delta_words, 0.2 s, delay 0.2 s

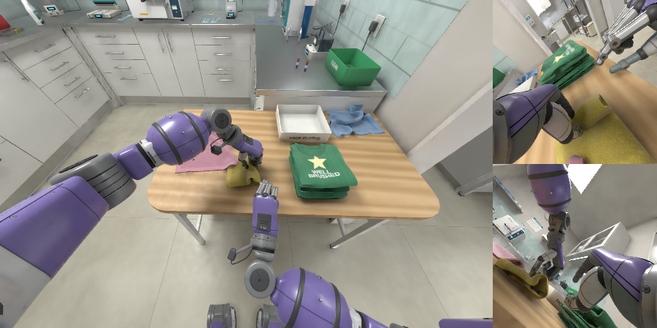R 62 438 249, 28 41 87, -8 -89 45, 16, tips 15 25 124, 15 69 125, 6 44 74, -10 40 66. L 15 479 369, -2 100 0, -100 -2 -5, 3, tips 16 -34 123, 16 -59 124, 7 -45 63, -10 -43 56. Base. Head 0 52. Camera 1308, 0 78 62, 100 0 0

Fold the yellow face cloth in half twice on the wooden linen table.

R right 0 open 1t500500500i500500500m500500500r500500500 L left 4 tipaway 0 close 3t500494498i501509497m500500500r500501501 B500500500
